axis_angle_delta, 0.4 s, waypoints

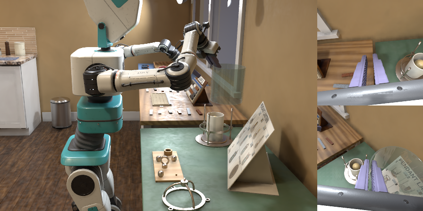R 580 53 427, 55 49 -68, 65 -76 -2, 8. L 563 421 320, 76 6 -65, 7 -100 -1, 16. Base. Camera 182 -1510 682, 8 96 -27, 100 -8 1

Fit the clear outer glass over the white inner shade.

right position: -0.9 14.6 -0.6; rotation: -0.03 -0.09 1.00 12.2; gripper: 0.0
left position: -0.1 0.0 0.0; rotation: -0.53 -0.61 -0.58 0.1
base: 0.0 0.0 0.0
